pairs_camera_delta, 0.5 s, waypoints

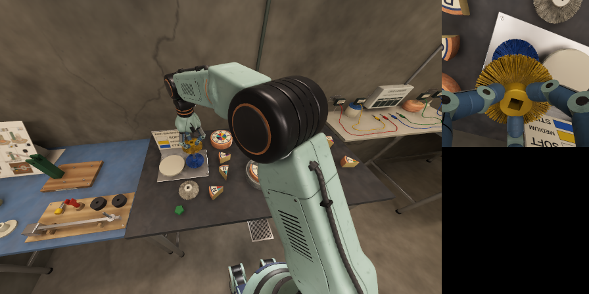R -126 -20 635, -1 68 73, -100 -3 2, 27, tips 0 -20 145, 18 10 146, -20 12 145. Base. Camera 628, 0 -68 -73

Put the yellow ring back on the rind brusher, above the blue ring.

position x=+0 y=+16 z=+17 grip=-15 thumb thumb_x=+0 thumb_y=+24 thumb_z=-14 index index_x=-32 index_y=-19 index_z=-24 middle middle_x=+32 middle_y=-18 middle_z=-22 | base forward=+0 left=+0 turn_left=+0.0
